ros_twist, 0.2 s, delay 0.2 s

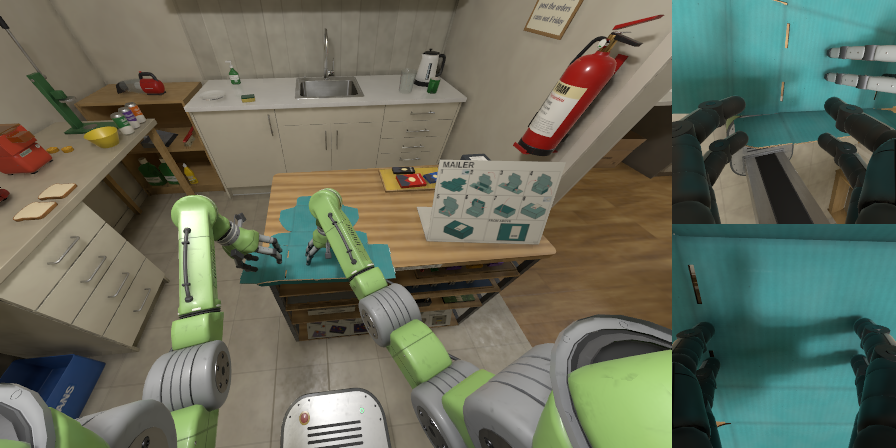R 552 -24 884, 0 0 -100, 1 100 0, 122, tips 19 -68 148, 18 70 149, -18 73 147, -18 -72 148. L 504 166 970, 10 -37 -92, 1 -93 37, 68, tips 19 42 147, 18 -42 146, -18 -42 147, -18 41 147. Base. Head -6 48. Camera 112 -7 1549, 66 -7 -75, -10 -99 0

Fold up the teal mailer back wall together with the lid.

right_twist: {linear: {x: -0.084, y: 0.000, z: -0.002}, angular: {x: 0.00, y: 0.00, z: 0.00}}
right_gripper: {position: 0.126}
right_thumb: {thumb_x: 0.000, thumb_y: -0.005, thumb_z: 0.000}
right_index: {index_x: 0.000, index_y: 0.000, index_z: 0.000}
right_middle: {middle_x: 0.000, middle_y: 0.000, middle_z: 0.000}
right_ring: {ring_x: 0.000, ring_y: 0.000, ring_z: 0.000}
left_twist: {linear: {x: 0.111, y: 0.016, z: -0.009}, angular: {x: -0.50, y: -0.38, z: 0.21}}
left_gripper: {position: 0.067}
left_thumb: {thumb_x: 0.000, thumb_y: 0.000, thumb_z: 0.000}
left_index: {index_x: 0.000, index_y: 0.000, index_z: 0.000}
left_middle: {middle_x: 0.000, middle_y: 0.000, middle_z: 0.000}
left_ring: {ring_x: 0.000, ring_y: 0.000, ring_z: 0.000}
cmd_vel: {linear: {x: 0.000, y: 0.000}, angular: {z: 0.00}}
head: {pan: 0.00, tilt: 0.00}
